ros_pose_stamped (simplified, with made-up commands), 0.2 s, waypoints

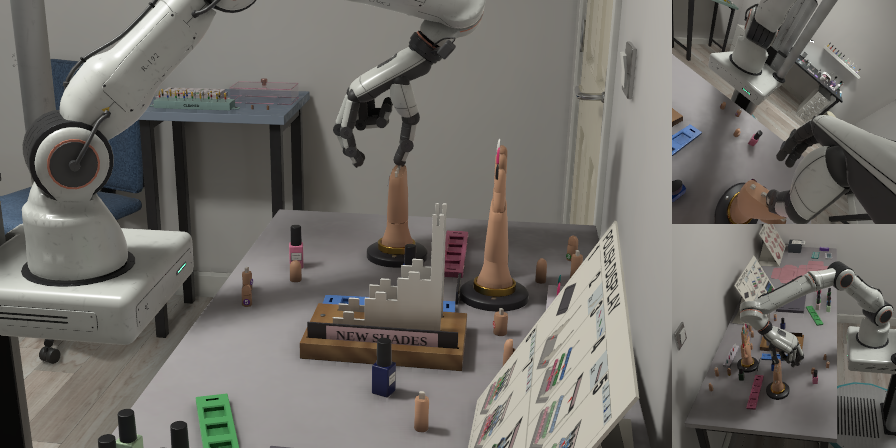R 483 345 193, 1 1 -100, -100 -3 -1, 52, tips 21 30 177, 33 103 178, 9 103 178, -14 57 94, -31 55 84. Base. Camera 690 -1248 627, -17 93 -33, 98 17 -1
pose: {position: {x: 0.4828, y: 0.3446, z: 0.1932}, orientation: {x: -0.719, y: 0.695, z: 0.001, w: 0.009}}
gripper: {position: 0.0518}
thumb: {thumb_x: 0.0214, thumb_y: 0.0299, thumb_z: 0.1766}
index: {index_x: 0.0332, index_y: 0.1029, index_z: 0.1780}
middle: {middle_x: 0.0088, middle_y: 0.1031, middle_z: 0.1782}
ring: {ring_x: -0.0137, ring_y: 0.0570, ring_z: 0.0937}
little: {little_x: -0.0306, little_y: 0.0550, little_z: 0.0843}
base: {forward: 0.0000, left: 0.0000, turn_left: 0.000}

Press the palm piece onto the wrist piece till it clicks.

pose: {position: {x: 0.4809, y: 0.3443, z: 0.1822}, orientation: {x: -0.719, y: 0.695, z: 0.003, w: 0.007}}
gripper: {position: 0.0517}
thumb: {thumb_x: 0.0214, thumb_y: 0.0300, thumb_z: 0.1766}
index: {index_x: 0.0332, index_y: 0.1030, index_z: 0.1779}
middle: {middle_x: 0.0087, middle_y: 0.1038, middle_z: 0.1775}
ring: {ring_x: -0.0138, ring_y: 0.0570, ring_z: 0.0932}
little: {little_x: -0.0303, little_y: 0.0549, little_z: 0.0843}
base: {forward: -0.0001, left: -0.0002, turn_left: 0.000}
